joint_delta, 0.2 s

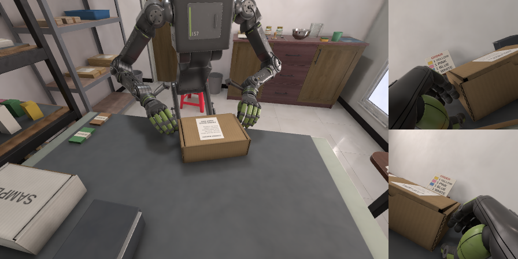R joints -10 42 -12 112 25 -10 30, 477 -230 47, 56 40 -72, 78 4 63, 28, tips 15 25 124, 21 68 125, 3 68 125, -13 68 121, -28 71 110. L joints 21 33 -53 106 -22 -27 78, 503 25 43, 48 -48 -73, -77 17 -62, 25, tips 16 -27 124, 21 -66 126, 4 -67 125, -12 -67 122, -27 -69 109. Torso joints 382. Base. Camera 996 -277 437, -77 19 -61, 24 97 -1

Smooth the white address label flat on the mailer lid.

R501498499501499499499501t501500500i500501500m500500500r500500500l500499500 L500498499500500499499501t500500500i501500500m500500500r500499500l500499500 B500500500
